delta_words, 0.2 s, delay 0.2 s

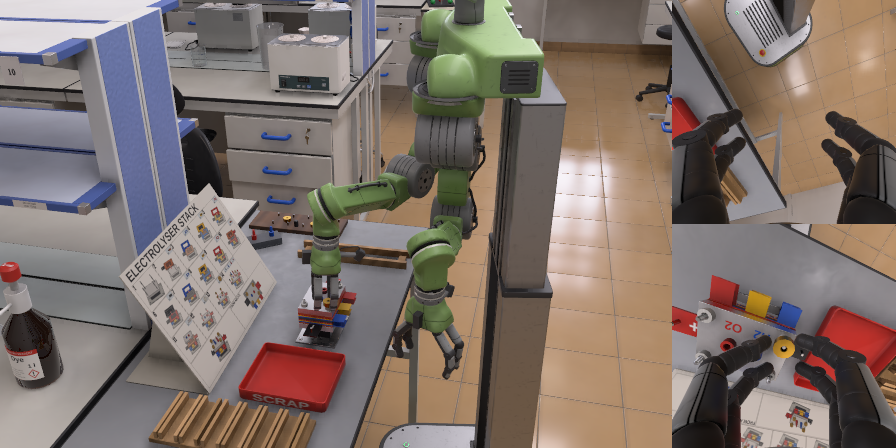R -62 956 1395, -7 100 -1, 11 0 -99, 26, tips 18 -21 146, 18 21 147, -18 21 146, -18 -21 147. L 154 946 1161, 0 100 0, 79 0 -62, 93, tips 18 54 147, 18 -54 147, -18 -55 146, -18 55 147. Base. Camera 1076, -2 48 88, 100 4 0

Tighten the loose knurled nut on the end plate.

R right 4 near 7 ccw 54i500500499m500500500r500501500 L right 0 tipaway 0 open 1t500500500i500499500m500499500r500501500 B500500500
